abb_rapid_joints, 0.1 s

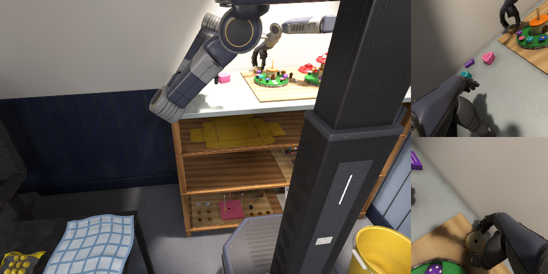R joints 12 81 -91 46 69 -48 25, 708 -57 913, 0 0 -100, 96 28 0, 55, tips 15 12 125, 24 82 126, 6 81 126, -10 40 66, -21 39 60. L joints 71 46 -73 130 36 -98 32, 407 234 975, 0 0 -100, -100 0 0, 96, tips 15 12 123, 21 -106 124, 4 -106 125, -13 -107 122, -28 -104 102. Torso joints 585. Base. Camera -532 367 1303, 83 -8 -55, -11 -99 -3
T_ROB_R: MoveAbsJ [11.5,80.6,-90.8,45.6,69.0,-48.4,24.7], vmax, fine, tool0;
T_ROB_R: g_MoveTo 55.0;
T_ROB_R: Set_thumb [15.2,11.7,124.6];
T_ROB_R: Set_index [23.9,82.0,125.5];
T_ROB_R: Set_middle [5.9,81.4,125.5];
T_ROB_R: Set_ring [-10.1,39.9,65.8];
T_ROB_R: Set_little [-21.3,38.8,59.5];
T_ROB_L: MoveAbsJ [71.3,45.9,-73.1,130.4,36.2,-97.5,32.3], vmax, fine, tool0;
T_ROB_L: g_MoveTo 96.0;
T_ROB_L: Set_thumb [15.0,12.0,123.1];
T_ROB_L: Set_index [21.1,-105.7,124.2];
T_ROB_L: Set_middle [4.0,-106.2,125.3];
T_ROB_L: Set_ring [-12.6,-106.9,121.5];
T_ROB_L: Set_little [-28.2,-104.4,102.2];
Set_torso [584.8];
Set_base [0.0,0.0,0.0];

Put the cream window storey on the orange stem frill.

T_ROB_R: MoveAbsJ [11.6,79.4,-90.9,45.3,68.2,-47.0,24.9], vmax, fine, tool0;
T_ROB_R: g_MoveTo 54.7;
T_ROB_R: Set_thumb [15.2,11.1,124.6];
T_ROB_R: Set_index [23.9,82.2,125.5];
T_ROB_R: Set_middle [6.0,81.0,125.5];
T_ROB_R: Set_ring [-10.1,39.8,66.0];
T_ROB_R: Set_little [-20.9,38.8,59.5];
